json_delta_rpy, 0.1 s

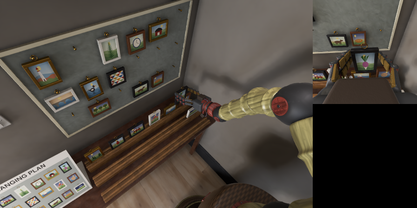R 679 -260 315, 96 -1 -26, -1 -100 -1, 89. Base. Camera 257 293 1037, 49 -39 -78, -62 -79 1

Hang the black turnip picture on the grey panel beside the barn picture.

{"arm": {"position": {"x": 10.1, "y": -6.3, "z": 21.1}, "rotation": {"roll": -0.2, "pitch": -0.1, "yaw": 0.0}, "grip": 0.59}}
